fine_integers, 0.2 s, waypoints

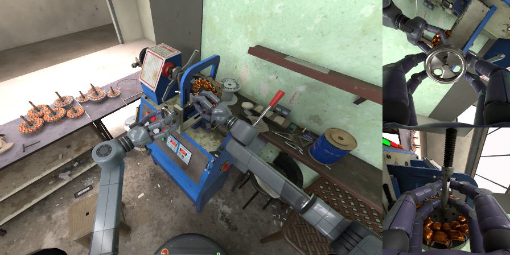R 721 -22 201, 71 70 6, -13 5 99, 10, tips 22 -15 175, 22 15 175, -22 10 174, -22 -20 176. L 601 107 199, 70 -71 0, 64 63 -45, 82, tips 23 50 176, 22 -52 176, -22 -50 176, -22 48 176. Camera 131 1 684, 65 1 -76, 2 -100 0
72069,-2227,20070,5875,17078,17139,1028,2238,-1457,17534,2211,1491,17467,-2211,965,17413,-2211,-2004,17594,60112,10683,19870,2678,16361,-9785,8247,2257,4960,17569,2211,-5207,17603,-2211,-5029,17575,-2211,4792,17590

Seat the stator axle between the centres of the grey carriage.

71870,-2286,20546,5655,17029,17018,0,2168,1109,16182,2361,-1815,15758,-2011,-1337,16299,-2011,2293,15100,59673,10665,19753,5932,14914,-6489,6747,2230,4127,17482,2211,-3905,17502,-2211,-3744,17472,-2211,3593,17492
